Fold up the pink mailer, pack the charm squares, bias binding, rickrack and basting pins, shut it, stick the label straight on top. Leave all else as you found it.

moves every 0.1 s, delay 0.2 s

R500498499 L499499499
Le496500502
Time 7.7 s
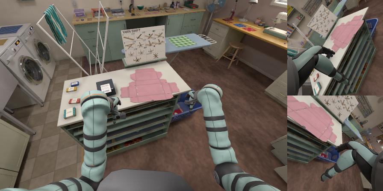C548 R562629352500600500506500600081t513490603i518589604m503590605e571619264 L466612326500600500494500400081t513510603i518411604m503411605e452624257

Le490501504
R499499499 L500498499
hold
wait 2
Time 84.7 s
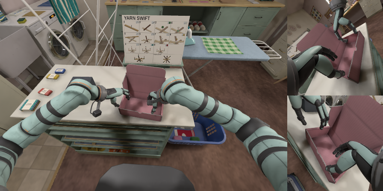C552 R507615324485597479472516595042t513512604i517566605m503566605e587592286 L473612330519597512422522441045t513490604i518432606m504432605e389595271

R516507510506475494500
R511509506504485497500
R504508502
R500508499
R500508498
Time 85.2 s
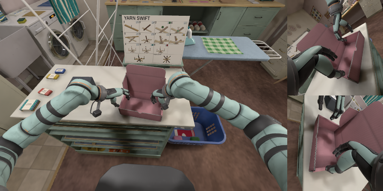C552 R515618329509599489436514576042t513512604i518566606m504566605e592589285 L473612330519597512422522441045t513490604i518432606m504432605e389595271

R500509499
R501512499500500500500
R502513499t502503501
R502512498t503505501
Rt506510501
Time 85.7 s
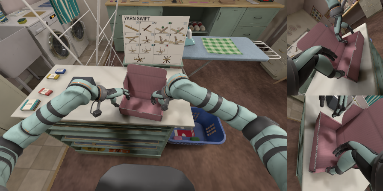C552 R515621331509599489436515575046t510508604i518566606m504566605e591590286 L473612330519597512422523441045t513490604i518432606m504432605e389595272

Rt509515501
Rt511518501
Rt512520500
Rt513522500
Rt514524499
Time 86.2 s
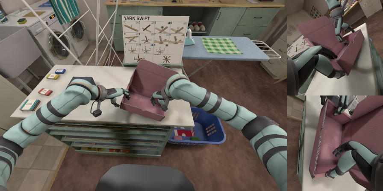C552 R516622330511599488436516575053t506501604i518566606m504566605e590590286 L473612330519597512422522441045t513490604i518432606m504432605e389595272

Rt514525499
Rt514526498
Rt513526498
Rt513527497 L500499500
Rt513527496 Lt501498500
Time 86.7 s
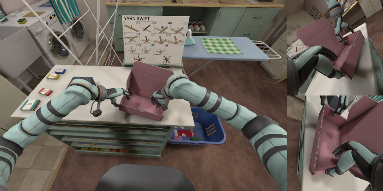C552 R516621331511599488436516575048t510505604i518566606m504566605e590589286 L472612331519597512422522441046t512491604i518432606m504432605e389595272

Rt512527496
R500511499
R500509499t503517497
R500507499t501513498
R500505500t499507500e500509494
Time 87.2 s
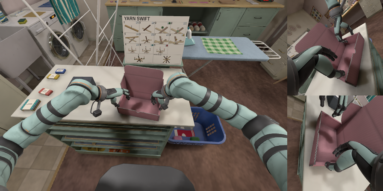C551 R515621331510599487436516575034t521520603i518566606m504566605e591589287 L473612331519597512422523441045t513489604i518432606m504432605e389595272

R500503500t498502501e499507495
R500501499t496497502
R500499499t494495502
R500496499t493493502
R500491498t491490501
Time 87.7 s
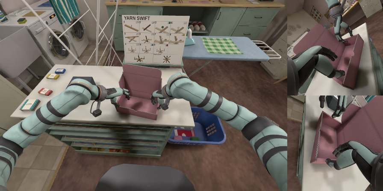C552 R515620330509599488436515575027t523526603i518566606m504566605e591590285 L473612330519597512422523441045t513489604i518432606m504432605e389595272

R500487498t494490501
R500490498t497492500
Rt499495500
hold
hold
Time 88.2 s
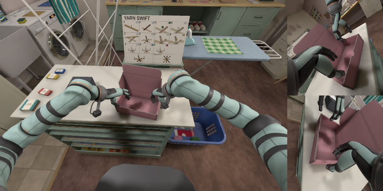C552 R515616330509599489436514576039t513515605i518566606m504566605e591588286 L473612330519597512422523441045t513489604i518432606m504432605e389595271

R504496491506501505500t500503500i500498500m500498500 L482499502498485503500t500502500i500498500m500498500
R508494482512503510500t500506500i500495500m500495500 L462499505496470506500t500508500i500493500m500493500
R512493480514504510500i500494500m500495500 L454496501495466506500t500513500i500487500m500487500e486494486
R516494484512503509500t500505500i500494500m500495500 L450494497495467504500t500517499i500484499m500484500e485492484
R519496489510503508500t500502500i500498500m500499500 L447494496495469503500t500515498i500486498m500485500e481486481
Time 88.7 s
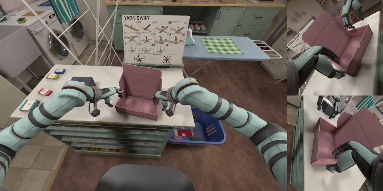C552 R517615325499600501438499578035t513516605i518563606m504563605e596591280 L461612331511599512441516421053t513493605i518428606m504428605e386594268

R520497493508503506500t500508498i500495499m500497499 L445494494495471503500t500510499i500492499e479482479
R521498496507502505500t500501500i500498500m500499500 L445493491496474502500i500496499e478480475
R522499498507500505500t500507498i500494499m500497499 L445494488497477502500e478479471
R521498501506495506500t500499500i500501500m500499500 L445495484498481501500e480479463
R520499504505490506500i500501500 L446496481500485501500e483480456
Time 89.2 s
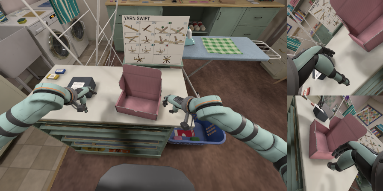C552 R527613322487597518443478579024t513522604i518557605m504559605e607596263 L432609328502600506490507401081t513511603i518411604m504411605e375586257

R519499507505485506500 L446497480500487501500e488484454
R517499510505481506500 L446497480500487501500
R517499512505479506500e517469503 L446497481500487501500
R518499514505479506500e509478505 L446497481500487501500
R519498515505480506500e500495506 L446498480501486501500
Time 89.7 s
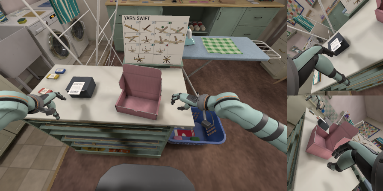C552 R537613326471593521428464559024t513522604i518557605m504558605e620586254 L402608319500600506517506402081t513511603i518414605m504411605e367577233

R516497513505481506500 L449497481501487502500
R508497506504487504500 L468498488500492502500
L489498495
R500499499
L500498499500500500500
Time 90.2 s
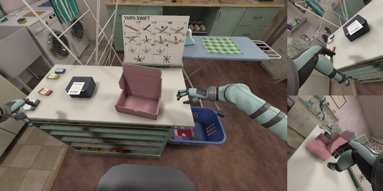C552 R544612332457588518418453533024t513521604i518557605m504558605e620584257 L380607311498600507536507407081t513511603i518414605m504411605e369576215

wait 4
L501499499
R500499498
hold
hold
hold
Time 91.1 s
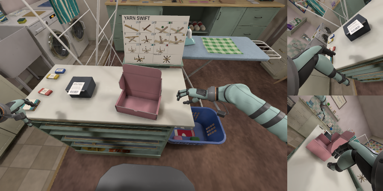C552 R544613332457588517418453532024t513521604i518557605m504558605e620584257 L379607311498600506536507407081t513511603i518414605m504411605e369576215

hold
B500506493
B499518480
B498532466
B498543453
B499552443
B499559437
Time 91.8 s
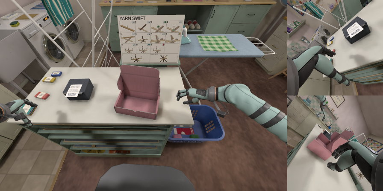C552 R542613332456588517418453532024t513521604i518557605m504558605e617584257 L378606311497600506536507407081t513511603i518414605m504411605e366576215

B499561435
B499560435
B500555440
B499547448
B499537458
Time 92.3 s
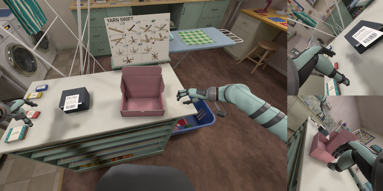C552 R544612332457589518418453532024t513521604i518557605m504558605e621584257 L379607311498600506536507407081t513511603i518414605m504411605e370576216

B499525472
R505499499500500501500 B499512487
hold
hold
hold
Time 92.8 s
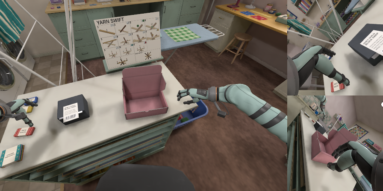C552 R545612332457588517418453532024t513521604i518557605m504558605e622584256 L380608311498600506536506407081t513511603i518414605m504411605e371576215

hold
hold
hold
hold
R501499499
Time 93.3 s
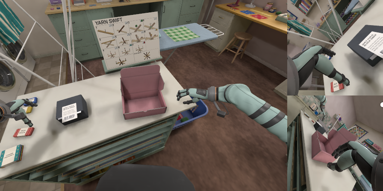C552 R544612332456588517418453532024t513521604i518557605m504558605e620584257 L379607311498600506536507407081t513511603i518414605m504411605e369576215

hold
hold
hold
hold
hold
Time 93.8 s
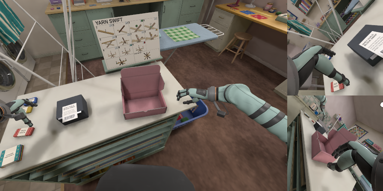C552 R544613332456588517418453532024t513521604i518557605m504558605e620584257 L379607311498600506536507407081t513511603i518414605m504411605e369576215

hold
hold
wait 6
L487507477500499500500
L473516454500498500500
L468518445500497500500
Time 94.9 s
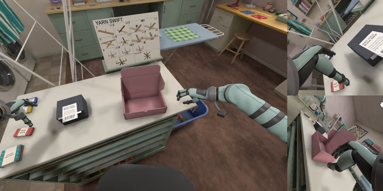C552 R544613332456588517418453532024t513521604i518557605m504558605e620584257 L378607309498600506536507407081t513511603i518414605m504411605e369576215

L467518445500497500500
L468519447500497501500
L470517452500497501500e530501463
L482509470
L494503490
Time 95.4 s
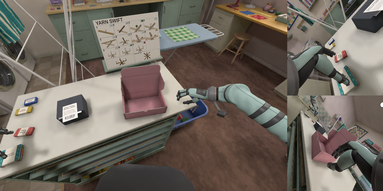C552 R544612332456588517418453532024t513521604i518557605m504558605e620584257 L362617284497600507540507409081t513511603i518414605m504411605e384579187

hold
hold
L501498500500499500500
hold
hold
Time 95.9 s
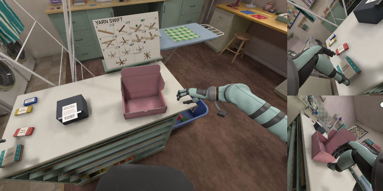C552 R544612332456588517418453532024t513521604i518557605m504558605e620584257 L358620276497600506542507409081t513511603i518414605m504411605e389579181

hold
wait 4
L500513499t500490501i500503500m500505500
L500527499i500503500
L500530499500501500500t500492501i500502500m500505500
L500526500t500494500i500498499m500505500
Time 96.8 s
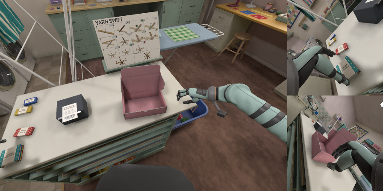C552 R544612332456588517418453532024t513521604i518557605m504558605e620584257 L358622276497600507542507410081t513509604i518416606m504412605e390580182

L500515499t500494500i500497498m500505500
L501504499t500497500i500492498m500505500
Lt500500501m500505500
Lt500501500m500505500
Lt500496500i500499500m500501500
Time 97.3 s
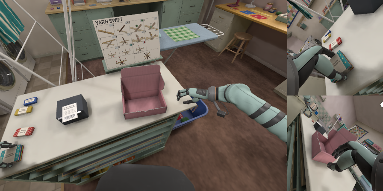C552 R544612332456588517418453532024t513521604i518557605m504558605e620584257 L358634276497600507541507409067t513499604i517418606m504420605e393587183

Lt500488500i500505501m500502500
Lt501481500i500509502m500503500
Lt501481499i500509502m500506500
L500497500t500483499i500508502m500509500
L503486501500501500500m500510500
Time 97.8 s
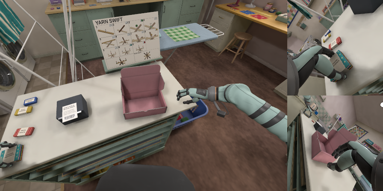C552 R544612332456588517418453532024t513521604i518557605m504558605e620584257 L358634276497600506542507409064t513496605i517418606m504420605e393586183

L508473503500502500500i500509502
L519466509500505500500
L528466515500507500500e487487505
L530470526500507500500
L528474537500506500500
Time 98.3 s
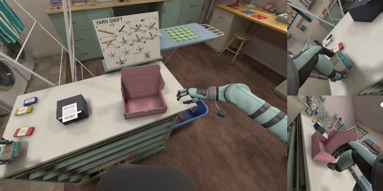C552 R544612332456588517418453532024t513521604i518557605m504558605e620584257 L362624278497600506538507408063t513495605i518419607m503422605e389581182

L525479546
L524481551501502499500
L526482550501502499500
L530485546500502500500e478495558
L538490541501502500500
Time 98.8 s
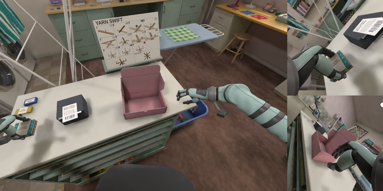C552 R544613332456588517418453532024t513521604i518557605m504558605e620584257 L376612296498600506530506405063t513496605i518419607m503422605e374578202

L545494536501502500500
L549497533501502500500
L551498531500502499500e502505559
L554499524500503499500e510514556
L557499517e516519553
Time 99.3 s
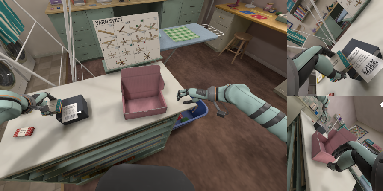C552 R544612332456588517418453532024t513521604i518557605m504558605e620584257 L398608322497600506527507404063t513496605i518419607m503422605e366574234

L559499512500503499500e522523551
L561498507500503499500
L560500501501503499500t501482499i499507501
L559503496
L557506488501502499500
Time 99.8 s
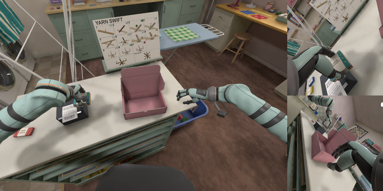C552 R544613332456588517418453532024t513521604i518557605m504558605e620584257 L429608331498600506523507403063t513496605i518419607m503422605e376584263

L556508482502502500500
L555509481502502500500
L556509483501502500500
L556507493
L555504504500501499500
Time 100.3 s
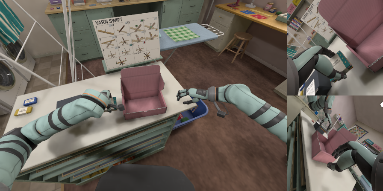C552 R543613332456588517418453532024t513521604i518557605m504558605e620584256 L461612325498600509519510402063t513496605i517419607m503423606e399598280

L552503513
L548501520499500499500
L545501525499500499500e537480527
L542503525499500499500e531475527
L532511522499500499500
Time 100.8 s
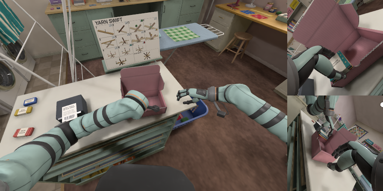C552 R543613332456588517418453532024t513521604i518557605m504558605e619584256 L491615329498600509518509402063t513496605i517419607m503423606e428604289

L521520518
L509527511500501498500
L501529504
L497525501
L497518500e497500500
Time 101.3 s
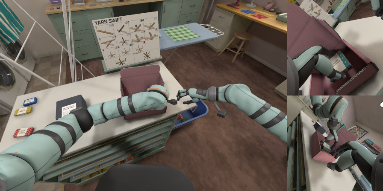C552 R543612331456588517418453532024t513521604i518557605m504558605e619584256 L507624339498600507518507402063t513496605i517419607m503423606e439595297

L498509500
hold
hold
Lt500486500i500504501m501505500
Lt500495500i500501500m500502500
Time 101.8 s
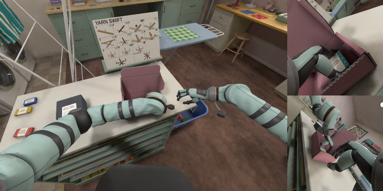C552 R543612332456588517418453532024t513521604i518557605m504558605e619584256 L507633340499600507518507402063t513496605i517419607m503423606e438596297

Lt500501500i500499500m500499500
L499498499t500501500i500498500m500499500
Lt500501500m500498500
L499499499t500501500m500498500
Lt500506500i500498499m500493500
Lt500510499i500495499m500493500
Li501492498
Lt500504500i501491497
L499498499i501495498
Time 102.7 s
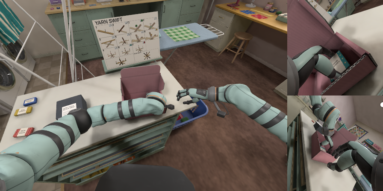C552 R543612332456588517418453532024t513521604i518557605m504558605e619584256 L507633340499600507518507402075t513505604i517418606m503415606e438596297

L499495499
L499491499
L499480498
L498469497
L493466493i500501501e500498501
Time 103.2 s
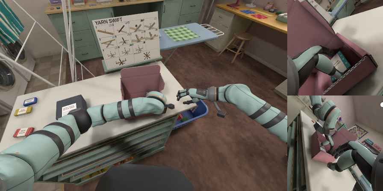C552 R543612332456588517418453532024t513521604i518557605m504558605e619584256 L507631340499600507518507402081t513509604i518411604m503414606e438596297

L485470487i500502501e494503497
L471479479501499501500e482513489
L458488472502499501500
L452493470502500501500
L450495471
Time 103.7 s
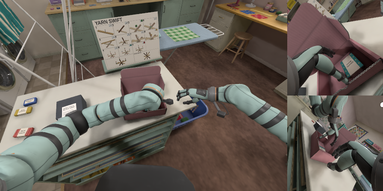C552 R543613332456588517418453532024t513521604i518557605m504558605e619584256 L500617334499600508518508402081t513509604i518412605m503414606e434598294

L448497476501500501500e457509475
L446498484e447494482
L444498495499499501500e440480486
L443497506e439469485
L446492516e446465485
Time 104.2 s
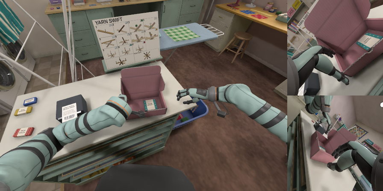C552 R543612332456588517418453532024t513521604i518557605m504558605e620584257 L473614322499599511517511402081t513509604i518412605m503414606e411605281

L449487522500499501500e455465486
L449486522500498500500
L449487519500498500500
L447491508500498500500
L444495497500498500500
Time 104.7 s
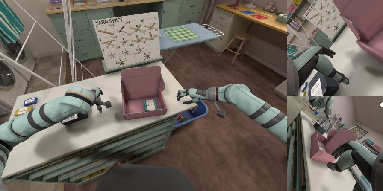C552 R544613332456588517418453532024t513521604i518557605m504558605e620584256 L444610330499600510519510402081t513508604i518412605m503414606e383587272

L442497491500498500500
L442499489500498500500
L443499491500498500500e484469457
L443499494500497501500e490476462
L443499496499497501500e494482468
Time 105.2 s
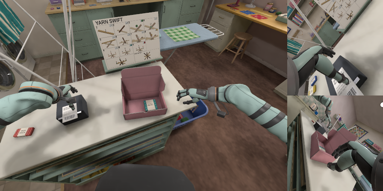C552 R544612332456588517418453532024t513521604i518557605m504558605e620584257 L413608330499600509523509403081t512509604i518412605m503414606e366568250

L442499497499498500500e497490472
L442501498500498500500
L442504499500497500500
L443509500
L444513502500498501500
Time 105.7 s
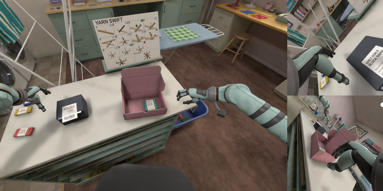C552 R544612332456588517418453532024t513521604i518557605m504558605e620584257 L381608328499600508526508404081t512509604i518412605m503414606e363559232

L445516503500497501500
L446517503
L445518503499498501500
L449516503
L470510501
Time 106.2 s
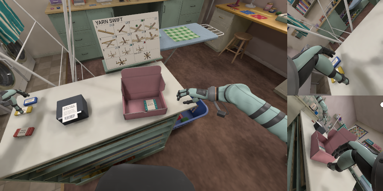C552 R544612332456588517418453532024t513521604i518557605m504558605e620584257 L349615330498600507530508405081t513509604i518412605m503414606e363562232

L492503500500499500500
hold
hold
hold
hold
